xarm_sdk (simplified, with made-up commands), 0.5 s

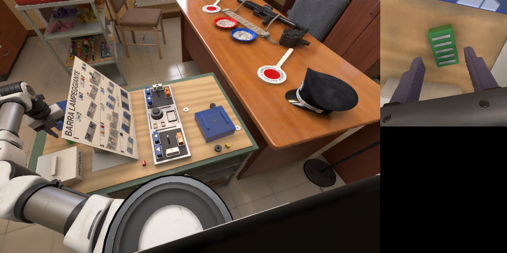R 754 421 75, 0 0 -100, 46 -89 0, 52. Base. Camera 239 -18 672, 54 -15 -83, -26 -97 0
arm.set_servo_cartesian([754.0, 420.9, 74.6, -179.8, 0.2, 27.4])
arm.set_gripper_position(402)
base.move(0.0, 0.0, 0.0)

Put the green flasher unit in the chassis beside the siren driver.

arm.set_servo_cartesian([753.6, 419.5, 46.8, -179.8, 0.2, 27.4])
base.move(0.0, 0.1, 0.0)
